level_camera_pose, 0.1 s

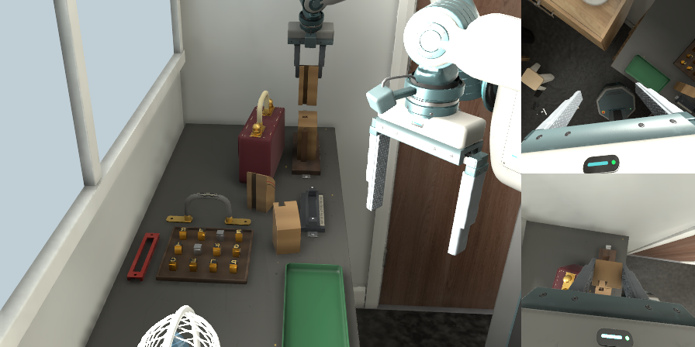R 145 564 1680, 2 94 34, 100 0 -7, 56. L 210 434 666, 0 100 0, -63 0 78, 128. Base. Camera 812, 0 48 88, 100 0 0
R536641670502594534600500493056 L553609417500600500437500578128 B500500500

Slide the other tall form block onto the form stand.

R537643670502594534600500493045 L553609416500600500437500578128
